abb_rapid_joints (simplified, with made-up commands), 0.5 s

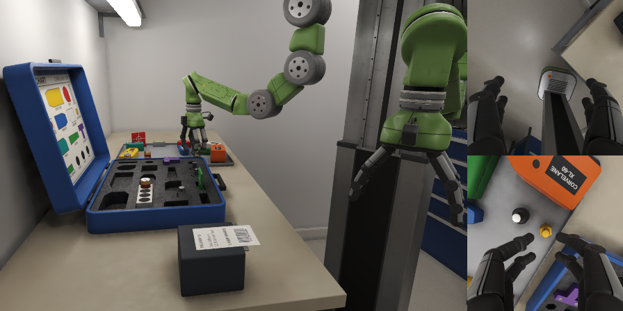R joints 75 -2 38 70 131 134 -33, 188 -609 918, 0 0 -100, 4 100 0, 34, tips 18 -25 147, 18 25 147, -18 25 146, -18 -25 146. L joints 6 -47 81 83 70 -159 165, 370 229 1026, 0 0 -100, 19 -98 0, 126, tips 18 74 147, 18 -74 147, -18 -74 147, -18 74 147. Torso joints 819. Base. Camera 907 395 1225, -66 -71 -26, -74 68 3
T_ROB_R: MoveAbsJ [75.4,-2.5,38.2,70.1,130.6,133.8,-32.6], v10, fine, tool0;
T_ROB_R: g_MoveTo 33.6;
T_ROB_R: Set_thumb [18.3,-24.7,146.6];
T_ROB_R: Set_index [18.4,24.9,146.7];
T_ROB_R: Set_middle [-18.4,24.6,146.3];
T_ROB_R: Set_ring [-18.4,-24.6,146.4];
T_ROB_L: MoveAbsJ [6.3,-46.9,81.2,82.6,70.0,-159.4,164.7], v10, fine, tool0;
T_ROB_L: g_MoveTo 126.1;
T_ROB_L: Set_thumb [18.4,74.0,146.6];
T_ROB_L: Set_index [18.4,-74.1,146.5];
T_ROB_L: Set_middle [-18.4,-74.1,146.5];
T_ROB_L: Set_ring [-18.4,74.1,146.5];
Set_torso [818.9];
Set_base [0.0,0.0,0.0];

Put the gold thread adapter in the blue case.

T_ROB_R: MoveAbsJ [74.9,-1.6,34.4,69.8,134.0,128.5,-30.1], v50, fine, tool0;
T_ROB_R: g_MoveTo 33.7;
T_ROB_R: Set_thumb [18.3,-24.6,146.6];
T_ROB_R: Set_index [18.4,25.0,146.6];
T_ROB_R: Set_middle [-18.4,24.3,146.1];
T_ROB_R: Set_ring [-18.4,-24.3,146.3];
Set_base [0.1,0.1,0.0];
